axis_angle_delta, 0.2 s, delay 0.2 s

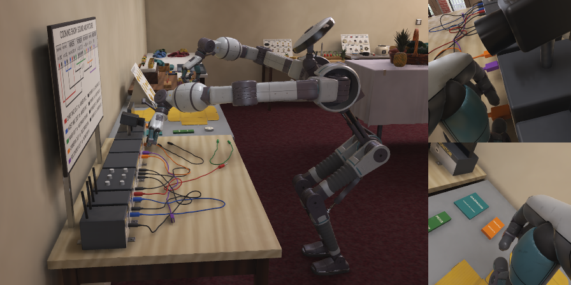R 780 -384 227, 0 -1 -100, 93 37 0, 4, tips 24 41 134, 26 76 136, 8 54 93. L 1013 216 34, 34 6 -94, 10 -99 -3, 12, tips 24 -35 133, 26 -81 135, 9 -55 92. Base. Camera 878 2300 702, -8 -95 -30, -100 9 0

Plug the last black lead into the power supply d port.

right gripper: 0.4; thumb: 0.0 0.0 0.0; index: 0.0 0.0 0.0; middle: 0.0 0.0 -0.1
left position: -2.0 -0.2 3.9; rotation: 0.03 -0.07 -1.00 0.8; gripper: 1.3; thumb: 0.0 0.0 0.0; index: -0.1 -0.1 0.0; middle: 0.0 0.0 0.0
base: 0.0 0.0 0.0
